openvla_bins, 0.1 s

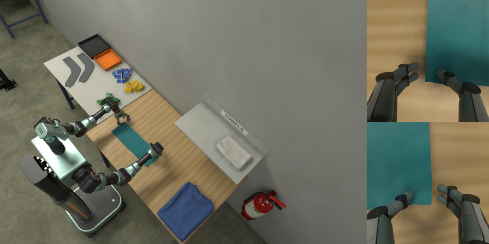R -215 258 2051, -11 29 95, 70 -65 28, 47, tips 0 -37 144, 12 27 147, -12 27 147. L -501 2 2165, 27 62 74, -70 65 -29, 37, tips 0 28 146, 12 -27 147, -12 -26 147. Base. Camera 1944, 10 -50 -86

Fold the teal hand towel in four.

130 126 128 128 128 128 109 128 130 129 128 128 128 128 128 128 130 126 128 128 128 128 89 128 128 128 128 128 128 128 128 128 128 128 128
